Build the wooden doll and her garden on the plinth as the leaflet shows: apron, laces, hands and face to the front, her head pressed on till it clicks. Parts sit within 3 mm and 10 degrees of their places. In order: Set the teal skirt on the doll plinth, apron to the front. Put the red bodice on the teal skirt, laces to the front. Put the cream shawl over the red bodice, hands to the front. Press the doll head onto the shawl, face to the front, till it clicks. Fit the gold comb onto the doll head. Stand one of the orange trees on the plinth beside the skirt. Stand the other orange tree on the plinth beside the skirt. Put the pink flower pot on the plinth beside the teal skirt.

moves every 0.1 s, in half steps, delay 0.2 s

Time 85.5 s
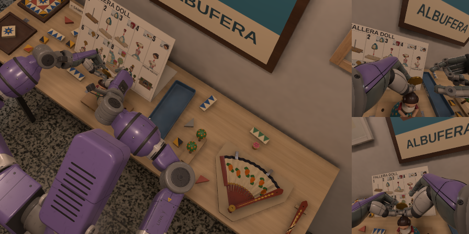C563 R462783432456566560573488567023t515521625i515573625m506543574r490540566e519775338 L454797442567565464454498411000t515463625i517448626m507456566r490459559e358782386

R497510522486488505500t500506500i500496500e491476502
R493512527484486506500t500506500i500496500e484472504
R489514526486488505500t500506500i500496500e482478506
R488518522491490502500t500505500i500496500e482488508
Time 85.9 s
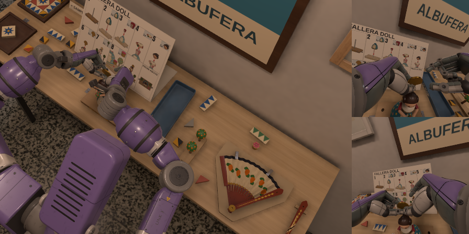C563 R461785436450569552569496573016t515526625i515570625m506543574r490540566e517772338 L454796442567565464454498411000t515463625i517448626m507456566r490459559e358782386

R488518516496494501500t500505500i500496500e486494507
R491514512t500505500i500496500e489492503 Le500496502
R492510508t500505500i500496500e492490500
R495508505t500505500i500495500e494490500
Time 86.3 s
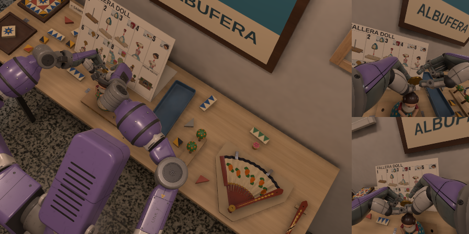C563 R458789439446571546565500576007t515532625i515566625m506543574r490540566e513769339 L454797442567565463453498411000t515463625i517448626m507456566r490459559e358781386

Rt500505500i500495500e496490501
R500502500t500505500i500495500
Rt500505500i500495500
Rt500505500i501495500
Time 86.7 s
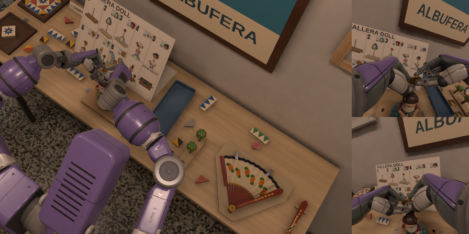C563 R457790440447571546565500576000t515538625i516560626m506543574r490540566e512768339 L454797442567565463454498411000t515463624i517448626m507456566r490459559e358781386

Ri501495500
Rt500503499i500498499
Rt501507497i501494498m500500498r500500498
Rm500500497r500500497
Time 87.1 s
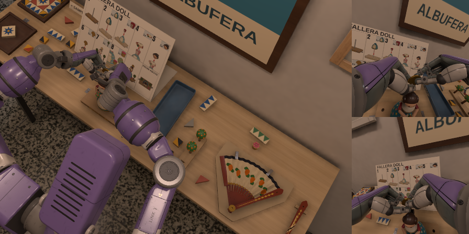C563 R457790440447571546565500576000t515540625i516557626m506543574r490540566e512768339 L454797442567565464454498411000t516463624i516448626m507456566r490459559e358781386

Rt500507498i501494498m500500497r500500497
Rm500500497r500500497 Lt501494499i500504499
Rt500507498m500500497r500500497 Lt500498500i500501500
Rm500500497 Lt500501500i500500499
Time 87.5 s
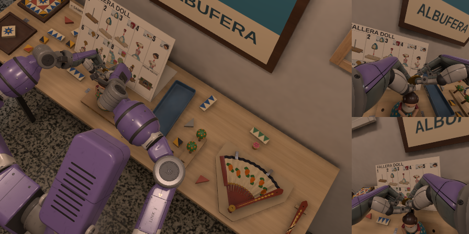C563 R457790440447571546565500576000t515541625i516556626m506544571r490540562e512768339 L454797442567565464454498411000t516462625i516447626m507456566r490459559e358781386

Rm500500497r500501498 Lt500502500i500499500
Lt501502500i500498500
Lt500502499i499496500
Lt500505499i499490499m500500501r500500501
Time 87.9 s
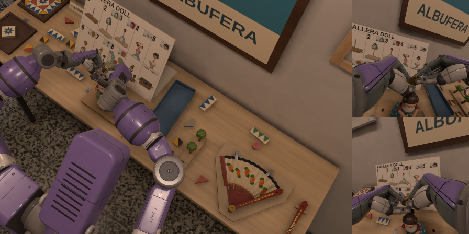C563 R457790440447571546565500576000t515541625i516556626m506544567r490541560e512768339 L454797442567565464454498411000t515465625i517448626m507456566r490459559e358781386

Lt500510499i499485498m500500504r500501504
Lt500511500i499480499m500500506r500501505
Lt500506500i499489500m500500502r500501505
Li499497501m500500502r500500503
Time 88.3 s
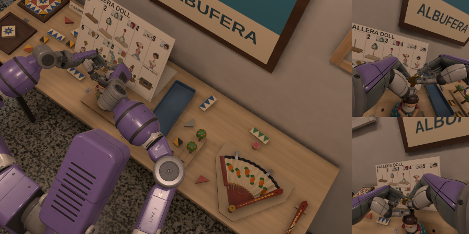C563 R457790440447571546565500576000t515541625i516556626m506544567r490541559e512768339 L454797442567565463454498411014t516474624i516433625m507457570r490460563e358781386

Li500502500m500500502
Lr500500501
Lm500500502
L498498501
L490492506
L483484510
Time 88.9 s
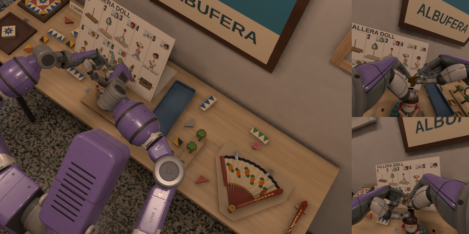C563 R457790440447571546565500576000t515541625i516556626m506544567r490541559e512768339 L454797442567565463454498411018t516476624i515430625m507457573r490460566e358781386

L479478511
L474474514
L465466518
L457458524
